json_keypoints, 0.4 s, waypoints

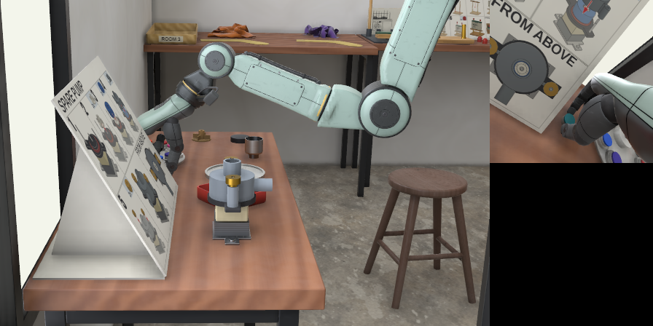R 642 18 22, 0 0 -100, 99 14 0, 10, tips 19 35 148, 21 75 150, 8 53 87, -13 48 77. Base. Camera 331 1424 466, 9 -96 -28, -100 -10 2
{"arm": {"points": [642.1, 17.5, 142.0, 627.8, 15.9, 22.0, 657.2, 19.9, 22.1], "thumb": [19.3, 35.0, 148.4], "index": [20.8, 74.9, 149.7], "middle": [8.4, 52.6, 86.7], "ring": [-13.3, 48.4, 76.7]}, "base": [0.0, 0.0, 0.000]}

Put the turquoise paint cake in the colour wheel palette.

{"arm": {"points": [642.9, 15.4, 150.6, 633.4, 14.0, 30.6, 653.1, 17.6, 30.7], "thumb": [21.2, 47.0, 145.5], "index": [22.8, 63.1, 146.8], "middle": [8.4, 52.7, 80.5], "ring": [-13.2, 48.9, 71.7]}, "base": [0.2, 0.0, 0.000]}
